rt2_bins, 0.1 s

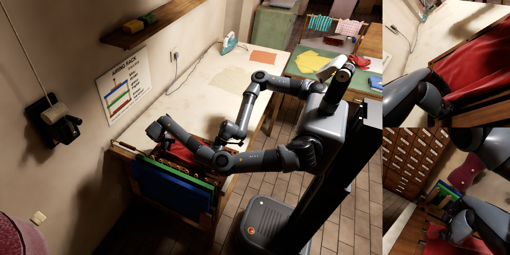R 430 239 900, 4 19 -98, 20 96 19, 19, tips 17 29 124, 25 64 124, 6 65 125, -14 64 121. L 696 245 896, -5 16 -99, -25 95 17, 19, tips 17 -29 123, 25 -65 124, 6 -65 125, -14 -64 121. Base. Camera 169 935 1885, 35 -64 -69, -88 -48 0

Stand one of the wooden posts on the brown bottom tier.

0 128 130 128 135 127 127 207 128 129 128 128 128 128 128 128 128 128 128 128 128 130 128 132 130 126 207 128 128 128 128 128 128 128 128 128 128 128 128 128 128 128
